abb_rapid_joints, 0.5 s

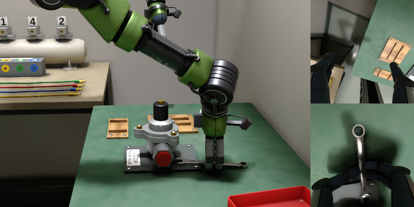R joints -2 25 34 44 -61 75, 557 -141 -1, 0 -3 -100, -11 -99 3, 8, tips 0 -12 128, 12 13 130, -12 13 130. L joints 25 2 100 41 -105 89, 457 323 192, 0 0 -100, 26 -97 0, 126, tips 0 75 145, 12 -73 147, -12 -74 147. Torso joints 815. Base. Camera 366 -1021 457, 6 95 -32, 100 -6 0
T_ROB_R: MoveAbsJ [-2.1,25.2,33.7,44.3,-60.9,75.3], vmax, fine, tool0;
T_ROB_R: g_MoveTo 8.0;
T_ROB_R: Set_thumb [0.0,-12.2,127.7];
T_ROB_R: Set_index [11.5,12.8,130.1];
T_ROB_R: Set_middle [-11.5,12.8,130.0];
T_ROB_L: MoveAbsJ [25.5,2.2,99.6,40.9,-105.5,89.5], vmax, fine, tool0;
T_ROB_L: g_MoveTo 126.1;
T_ROB_L: Set_thumb [0.0,75.3,145.4];
T_ROB_L: Set_index [11.5,-73.5,146.9];
T_ROB_L: Set_middle [-11.5,-73.6,146.9];
Set_torso [815.5];
Set_base [0.0,0.0,0.0];

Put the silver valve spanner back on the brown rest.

T_ROB_R: MoveAbsJ [-2.0,23.9,38.7,42.9,-63.6,78.1], vmax, fine, tool0;
T_ROB_R: g_MoveTo 0.0;
T_ROB_R: Set_thumb [0.0,-4.0,123.4];
T_ROB_R: Set_index [11.5,5.8,126.4];
T_ROB_R: Set_middle [-11.5,5.8,126.4];
T_ROB_L: MoveAbsJ [25.5,2.1,99.7,40.9,-105.5,89.4], vmax, fine, tool0;
T_ROB_L: Set_index [11.5,-73.8,146.8];
T_ROB_L: Set_middle [-11.5,-73.4,147.2];
